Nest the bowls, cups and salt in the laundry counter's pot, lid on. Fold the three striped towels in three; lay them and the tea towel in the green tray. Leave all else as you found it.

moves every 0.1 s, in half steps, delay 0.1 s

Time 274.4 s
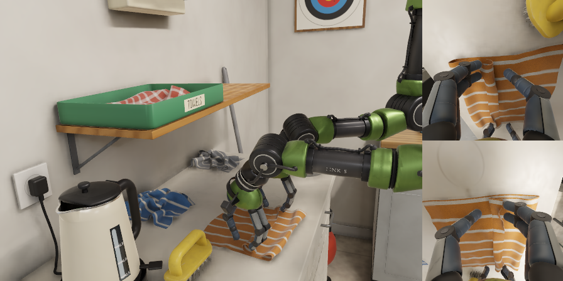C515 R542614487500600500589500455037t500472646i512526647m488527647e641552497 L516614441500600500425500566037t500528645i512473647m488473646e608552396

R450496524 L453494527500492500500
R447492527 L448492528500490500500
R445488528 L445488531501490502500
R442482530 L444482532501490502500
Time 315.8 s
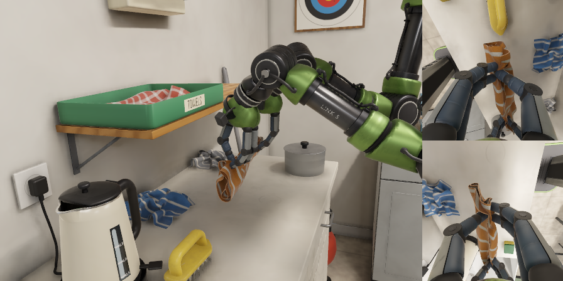C515 R531560479488599506592514462000t500486645i512502647m488503646e624549491 L512560442487599507428486568000t500513643i512501645m488501645e598552400

L481444502
hold
hold
R504496502
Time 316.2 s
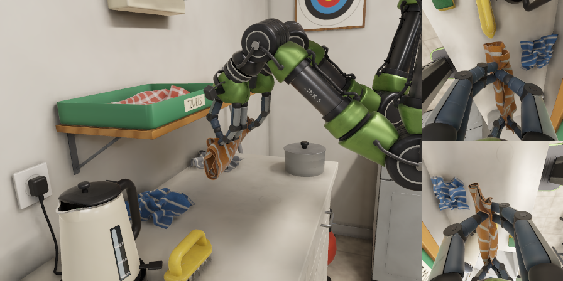C515 R527551480485599507591516462000t500486645i512502646m488503646e619548490 L508551443485599508429484568000t500513643i512501645m488501645e593552402

hold
L501500502
hold
hold
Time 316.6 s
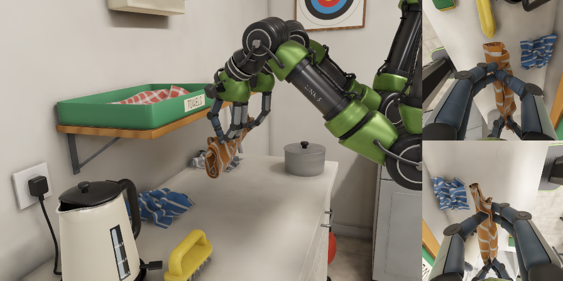C515 R527550480485599508591517462000t500486645i512502646m488503646e619548490 L508550443485599508429483568000t500513643i512501645m488501645e592552402

hold
hold
hold
R487458503501500504500 L487458503501500504500
R471418505505500509500 L471418505503500508500
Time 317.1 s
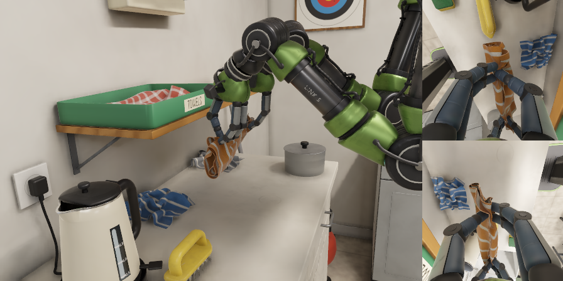C515 R527550480485599508591517462000t500486645i512502646m488503646e619548490 L508550443485599508429483568000t500513643i512501645m488501645e592552402

R459382509506500513500 L459382507506500513500
R459368509507500515500 L458370508507500515500
R462364510508500517500 L462364510508500517500
R467360510509500518500 L467360510509500518500
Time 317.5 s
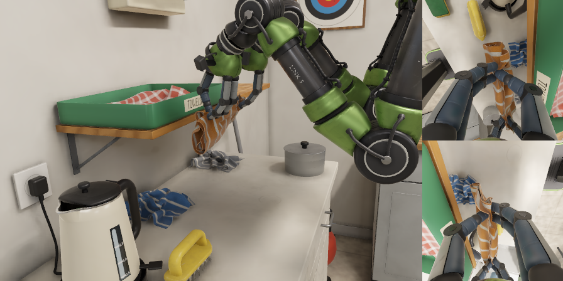C515 R521534482479597510590524463000t500486645i512502646m488503646e610544488 L502534444479597511430477568000t500513643i512501645m488501645e580550406

R470360511511500520500 L470360511508500519500
R469362512509500521500 L469362512508500519500
R456372519508500519500 L455372518508500519500
R438390528509500518500 L437390527509500518500
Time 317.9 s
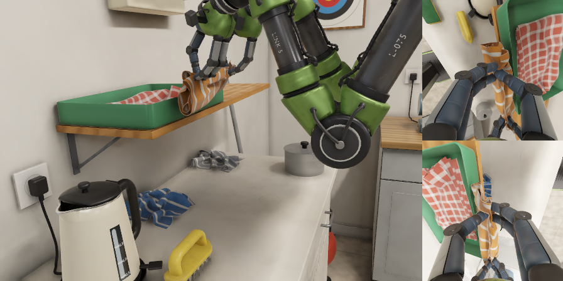C515 R514510484468593516586536465000t500486645i512502646m488503646e595535483 L495510447468593516434466566000t500513643i512501645m488501645e558542414

R415422541507500515500 L416422539507500515500
R400452551507500512500 L399452549507500512500
R391476558505500509500 L391476556505500509500
R388490561505500509500 L389488560505500509500
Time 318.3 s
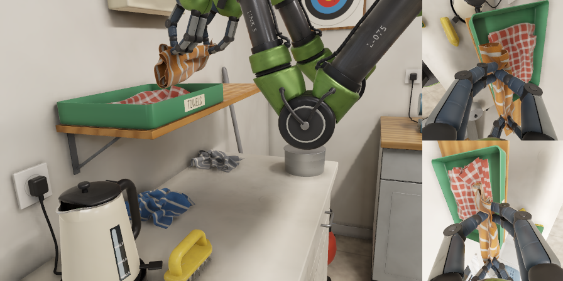C515 R501500489462591519584542466000t500486645i512502646m488503646e586529484 L483500452462591519436459565000t500513643i512501645m488501645e549536418

R392500560 L391498558
R397508556501500507500 L395506555502500506500
R403516554 L401514553
R407522550 L408522548
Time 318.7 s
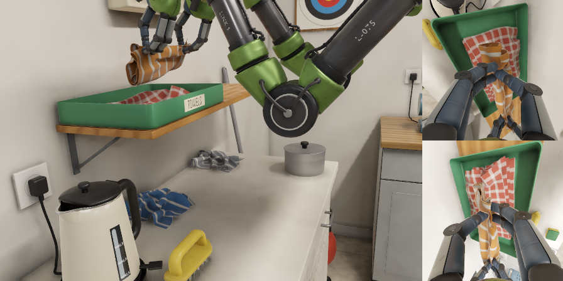C515 R484500499460589521583545467000t500486645i512502646m488503646e579523488 L466500462460589521437457565000t500513643i512501645m488501645e543531422

R414528545498500501500 L414528545
R418530545 L417530543498498501500
R421532542499500498500 L421532542
R425532541 L424530540499500498500
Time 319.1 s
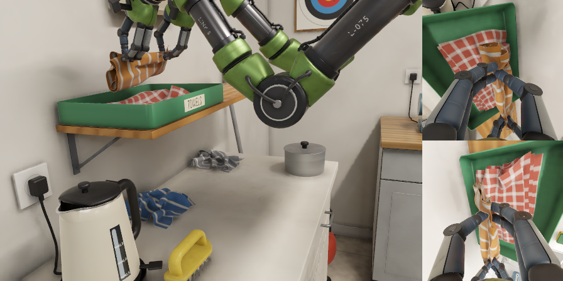C515 R470504506460589520583545466000t500486645i512502646m488503646e574518493 L451504469460589520437457564000t500513643i512501645m488501645e539527424

R436526535499500498500 L438526534499500498500
R452522530 L451520526
R471512518 L472514517
hold
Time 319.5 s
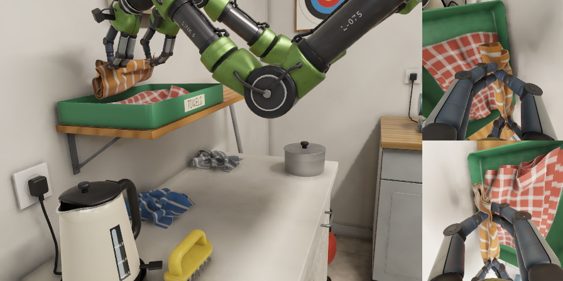C515 R460508512461590520583543466000t500486645i512502646m488503646e570512496 L441508474461590520436458565000t500513643i512501645m488501645e535522427

hold
L503498500
hold
hold
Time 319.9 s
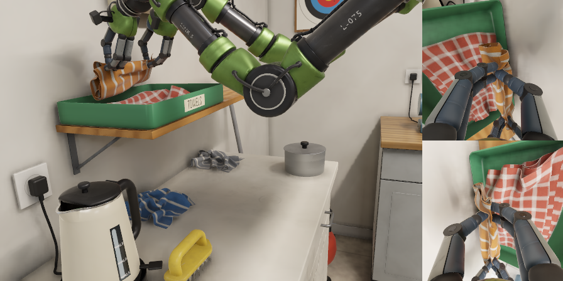C515 R459508512461590520583544466000t500486645i512502646m488503646e569511497 L440509475461590520436458565000t500513643i512501645m488501645e534522427

hold
hold
R501502504 L495500504
R497504505 L486502508
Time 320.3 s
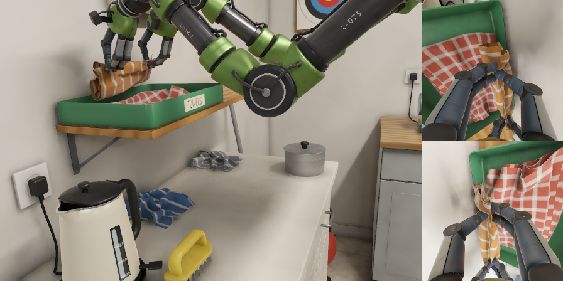C515 R458509512461590520583544466000t500486645i512502646m488503646e569511497 L440509475461590520436458565000t500513643i512501645m488501645e534522427

R492508509 L474506515
R486510511 L465512520
R484516512 L457514523
R486520511499500498500 L459520522499500498500
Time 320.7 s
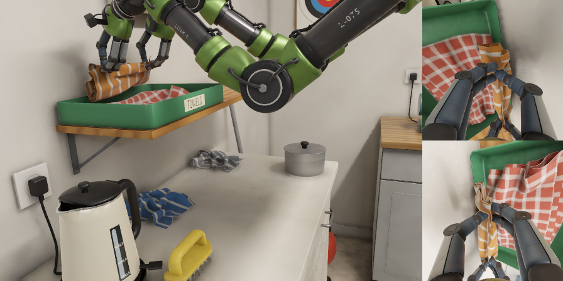C515 R456510513461590520583544466000t500486645i512502646m488503646e569510497 L435511478461590520436458565000t500513643i512501645m488501645e532519428

R495528507498500497500 L474526513498500497500
R506534501497500492500 L497534502497500492500
R515538496495500491500 L517540492495498491500
R522540493493500488500 L529540485494498489500
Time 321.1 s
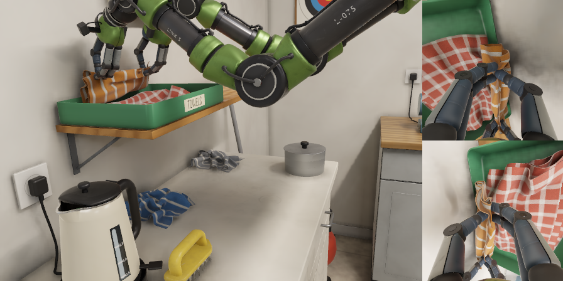C515 R455515514463591519584541466000t500486645i512502646m488503646e568510498 L432515480464591519435461565000t500513643i512501645m488501645e531517429

R525538493492500486500 L533540484493498488500
R527538492492500483500 L536536484493500485500
R525536493492500483500 L534534486492500483500
R525534493491500482500 L534534486491500482500
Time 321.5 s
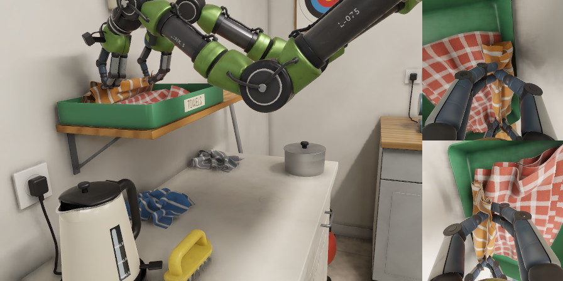C515 R458522512471595514588532464000t500486645i512502646m488503646e569511498 L437522477471594515432468567000t500513643i512501645m488501645e533520428

R524532491491500482500 L533534484489500480500
R524532491491500479500 L533534484488500479500
R522532493490500477500 L532532485489500476500
R521532494489500476500 L528530488489500476500
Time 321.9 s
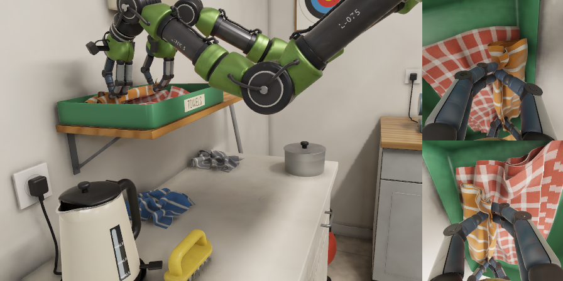C515 R462527511481598510590521463000t500486645i512502646m488503646e568510499 L442527474481598510430480568000t500513643i512501645m488501645e533520428

R518526496488500479500 L524526491490500477500
R513518497492500483500 L518520494492498483500
R510512500494500489500 L513512497494498489500
L509504498
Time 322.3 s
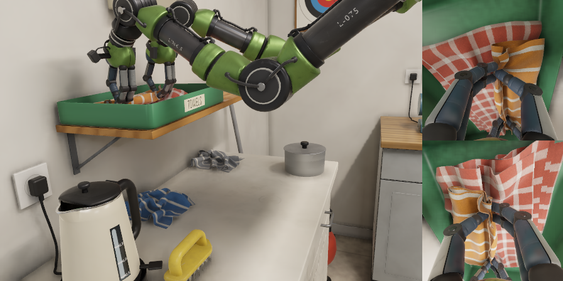C515 R463531510491600504592510462000t500486645i512502647m488503646e567507499 L444531473491600505428490569000t500513643i512501645m488501645e532519428

R506500501
hold
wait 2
R510500500500500497500t500528485i500478487m500480488 L509500498499500498500m500516490
R518500496498500494500t500520490i500487492m500489493 L515500493498500494500t500484492i500509493m500507494
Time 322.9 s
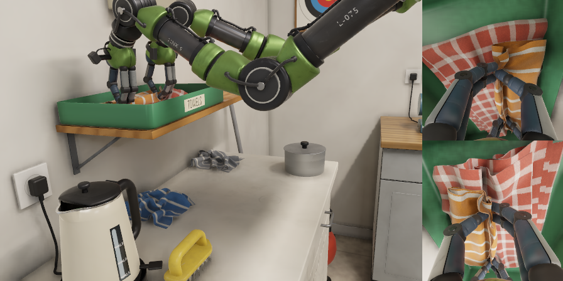C515 R464531510492600504592509462000t500486645i512502647m488503646e566507500 L445532473492600504428492568000t500513643i512501645m488501645e532519428

R527502492495500491500t500503497i500506498m500506498 L524502489495500491500t500499499i500491499m500490500
R533502490493500488500t500491501i500519500m500518501 L532502485493500488500t500510502i500479501m500478502
R537502489493500488500t500488501i500521500m500520501 L535502483493500488500t500513503i500477502m500476503
R538500487494500489500t500486502i500519501m500518501 L536500484494500489500t500513503i500481502m500481502
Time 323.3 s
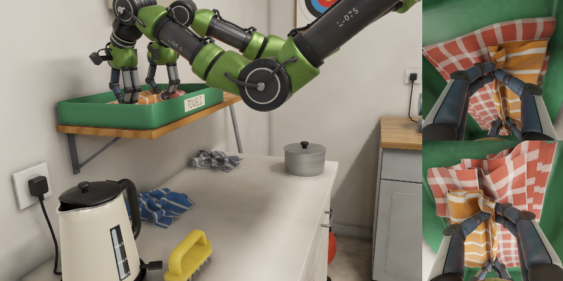C515 R466532508496600502592505462004t500486644i512508645m488509645e567507500 L447532471496600502427496569002t500513643i512494645m488494644e532519428

R538498487497500492500t500494501i500509500m500508500 L534498486497500492500t500506501i500491501m500492501
R537498486498500494500t500499500i500502500m500502500 L534496486498500494500
R536496487 L535496483
R536490487 L535490483
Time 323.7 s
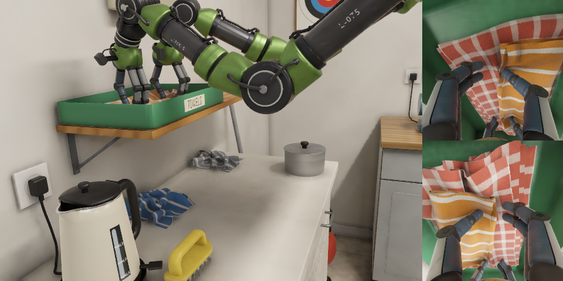C515 R472532506501600500592499462033t500474646i512524646m488524646e568510499 L452532468501600500427501569031t500525645i512477647m488476647e533521427

R533478490501500502500 L532478485501500502500
R528464490503500508500 L527464489505500509500t500499500
R524452491506500513500 L524452491506500513500
R521448491508500517500 L522446493508500517500
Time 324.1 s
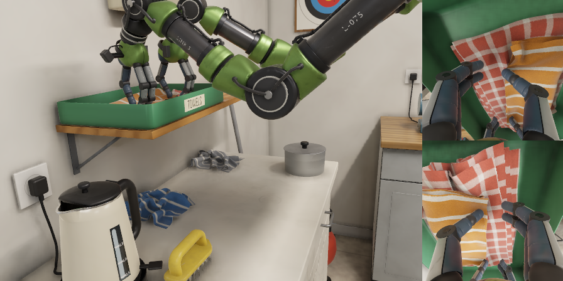C515 R477529504499600500592501462031t500475645i512523646m488523647e571514498 L457529466499600501427499569031t500524645i512476647m488477647e536524426

R518452494507500515500 L518452494507500515500
R515460496507500512500 L515462496504500512500
L509476498
hold
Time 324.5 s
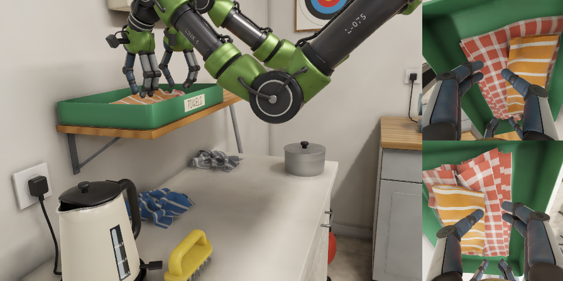C515 R479522503492600504592509462031t500475645i512523646m488523647e572515496 L459523465492600504428491569030t500524645i512476647m488477647e537525425

L504494502501500502500
R503498500
hold
hold
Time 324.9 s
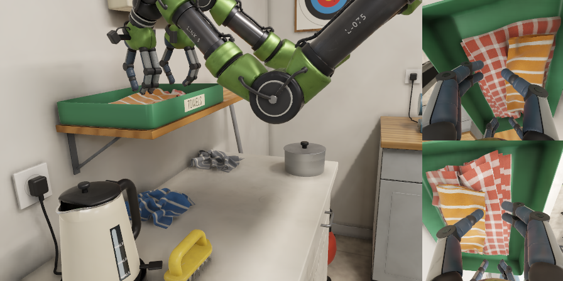C515 R479521503491599505592510462031t500475645i512523646m488523647e572516496 L459521465491599505428490569030t500524645i512476647m488477647e537525425

hold
hold
R506496501 L504496502
hold
hold
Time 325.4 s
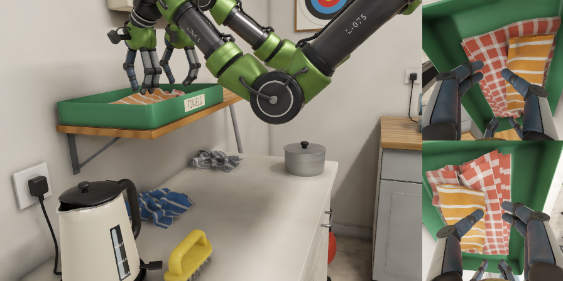C515 R479521503491599505592510462031t500475645i512523646m488523647e572516496 L459521465491599505428490568030t500524645i512476647m488477647e537525425

hold
R519492495502500506500 L521490494501500504500
R536484487503500510500 L538484487505500509500
R559474474506500518500 L564474478508500517500
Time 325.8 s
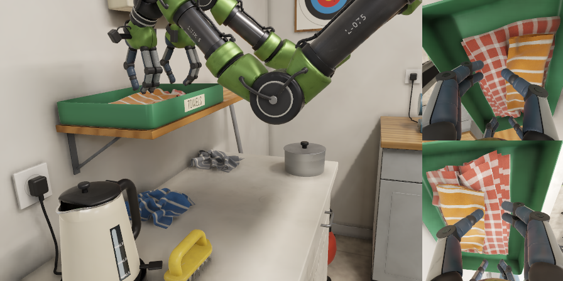C515 R480520502489599506592513462031t500475645i512523646m488523647e574517495 L461520464489599506428488568030t500524645i512476647m488477647e538526425

R578466466510500523500 L583468470510500523500
R595468458511500524500 L598468463511500524500
R605474455512500521500 L609474460509500521500
R609484454508500517500 L613484459508500517500
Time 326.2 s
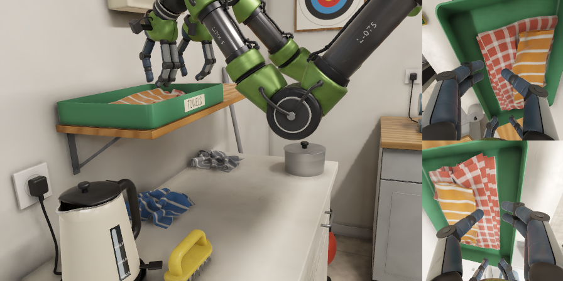C515 R493515496477597511589526463031t500475645i512523646m488523647e583527491 L474516459477597512430475567030t500524645i512476647m488477647e547535421

R612494455507500512500 L616494459506500513500
R613514456 L616512459
R610534459502502503500 L611532463
R595564466 L597564472
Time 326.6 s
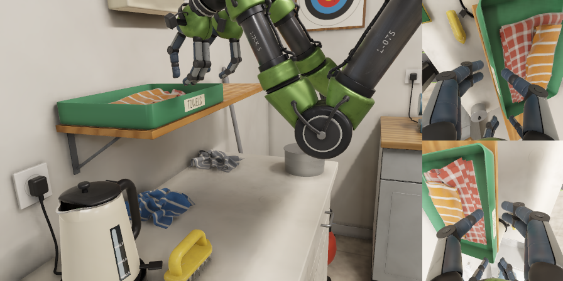C515 R509516489471595514588532464031t500475645i512523646m488523647e595536487 L491516452471595514432469566030t500524645i512476647m488477647e560543415

R574592474499500496500 L576592480498502494500
R554614485497500492500 L557614488495502491500
R541626491494500489500 L541624493494500489500
R528630496495500491500 L530630499495500491500
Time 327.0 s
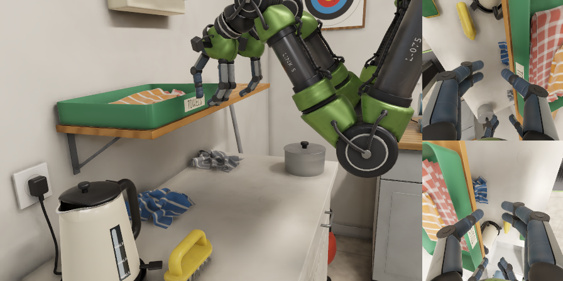C515 R519529485473595514588530464031t500475645i512523646m488523647e606542487 L500529449473595514432471567030t500524645i512476647m488477647e574549410

R520632499497500492500 L521632504497498492500
R510630503 L513630507500498497500
R502628506500500500500 L505628509501498502500
R495626507501500504500 L497628512504498505500
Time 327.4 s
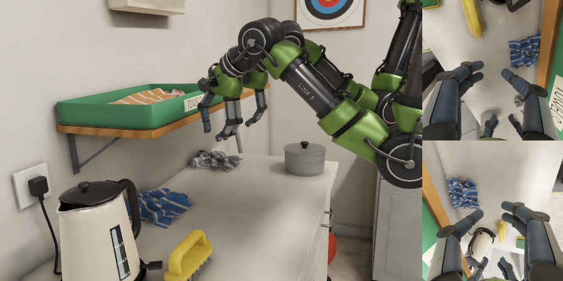C515 R521552485477597512589526463031t500475645i512523646m488523647e621548491 L503552450477597512430475567030t500524645i512476647m488477647e593552402

R490626510502500506500 L491626515504496505500
R482624512503500508500 L486624518503496508500
R475618517503500508500 L479618522503496508500
R462604523505500509500 L464604529505496509500
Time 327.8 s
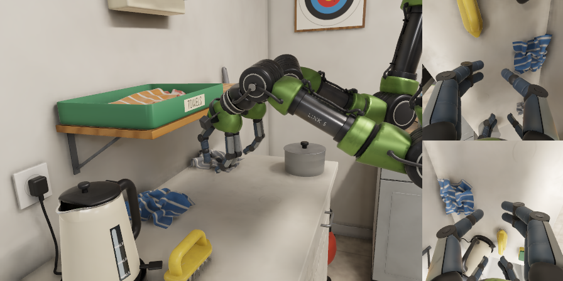C515 R518572487474596514588529463031t500475645i512523646m488523647e628550494 L501572452474596513429472565030t500524645i512476647m488477647e601552398

R448590528503498510500 L449588535506496511500
R432570533504498512500 L434570542506496511500
R421556539504500512500 L426556546506496511500
R417546540504500512500 L420546548506496511500
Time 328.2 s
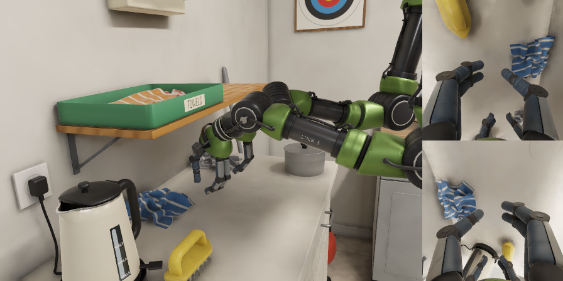C515 R510584491470594515587534464031t500476645i512523646m488523647e627550494 L493584458470594515429468563030t500524645i512476647m488477647e599552399

R418540542504500512500 L422540546507496509500
R430532535 L433530541507498509500
R445522528503500508500 L448522531506498508500
R467512516 L469512519
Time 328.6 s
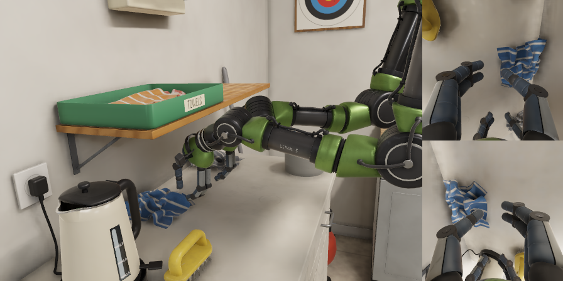C515 R496591498465592518585539465031t500475645i512523646m488523647e617547494 L480590465465592518430462560030t500524645i512476647m488477647e589552405

hold
hold
hold
hold
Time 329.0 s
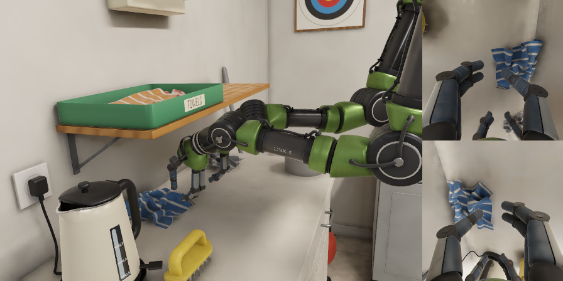C515 R494591499464591518585540465031t500476645i512523646m488523647e615547494 L478591467464591518430460560030t500524645i512476647m488477647e587552406

hold
hold
L500500500
R501498502
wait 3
R502500499
R502510499e498510501 L501508502e497510502
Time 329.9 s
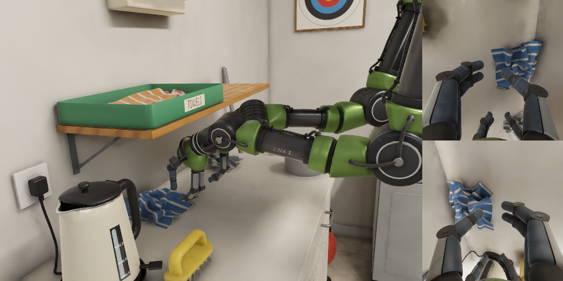C515 R494591499464591518585540465031t500476645i512523646m488523647e615547494 L478592467464591518430460560030t500524645i512476647m488477647e587552406

R502526499e498526501 L501524502e497526502
R503544500e500544500 L503544500e498544501
R503556500e500554500 L503556500e498554501
R503560500e500558500 L503560500e498558501
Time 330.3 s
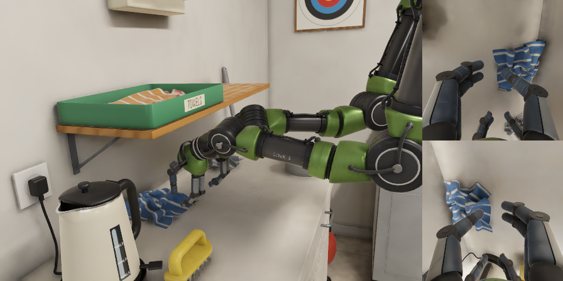C515 R494597499464591518585540465031t500476645i512523646m488523647e615552494 L478597467464591518430460560030t500524645i512476647m488477647e587557406

R503552500e500556500 L503552500e498556501
R503534500e500540500 L503534500e498540501
hold
hold
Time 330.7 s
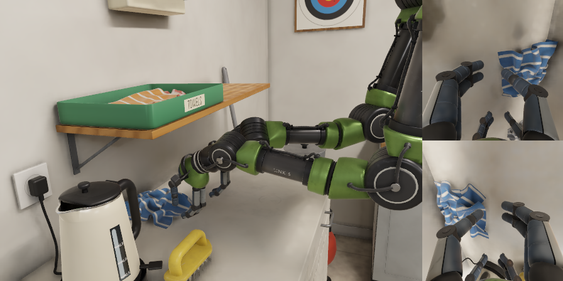C515 R494604499464591518585540465031t500476645i512523646m488523647e615558494 L478604467464591518430460560030t500524645i512476647m488477647e587563406

hold
hold
R495500507501498502500 L495502504
R484502512503498500500 L486504508502500499500
R472504522506496501500 L474506515
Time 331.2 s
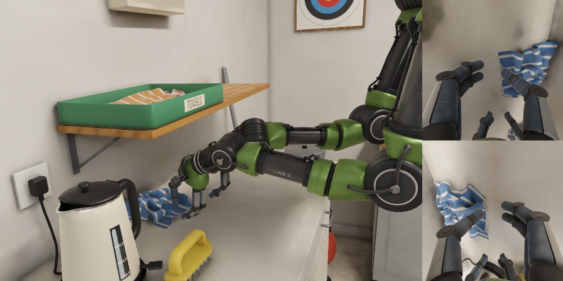C515 R494604499464591518585541466031t500476645i512523646m488523647e615559494 L477604467464591519430460560030t500524645i512476647m488477647e587564406

R462506530507496499500 L465508520504500499500
R456508535508494501500 L460510524506500498500
R455508536508494501500 L459512525506500498500
R455508536508494501500 L459512525505500496500
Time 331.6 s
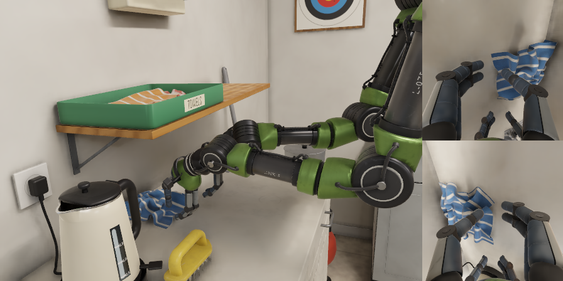C515 R487605505463591521586542470031t500475645i512523646m488523647e609557495 L471606471465591521430460559030t500524645i512476647m488477647e580563409

R455508536508494501500 L459510525506500498500
R453508537508494501500 L460512524505502496500
R455508536508494501500 L460512524506502498500
R461512531508494501500 L465514523506500498500
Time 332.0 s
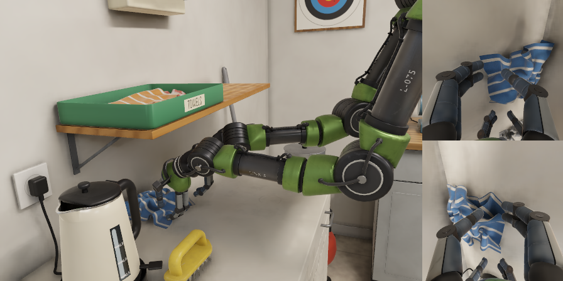C515 R479607510463589524587543475031t500476645i512523646m488523647e601553496 L465608475467591524429460558030t500524645i512476647m488477647e573561412

R467516523 L471518518
R480520513 L482520512
R491522507 L489520506502500499500
R497522502 L497520502
